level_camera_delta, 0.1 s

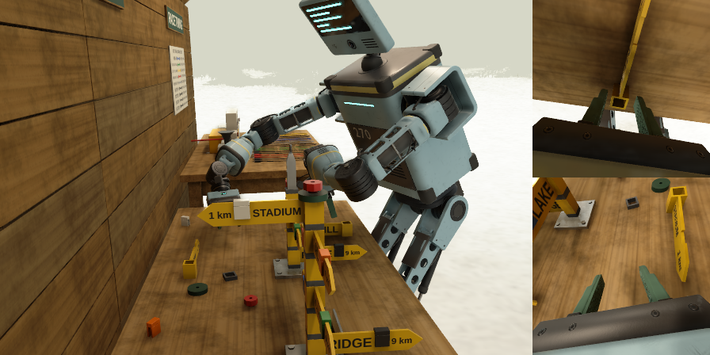R -147 533 1575, 23 69 -69, -95 0 -31, 58. L 213 523 1633, 26 96 0, 3 -1 100, 44. Base. Camera 610, -1 23 97, 100 4 0

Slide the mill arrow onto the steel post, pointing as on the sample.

L500506500500499500500 B500500500
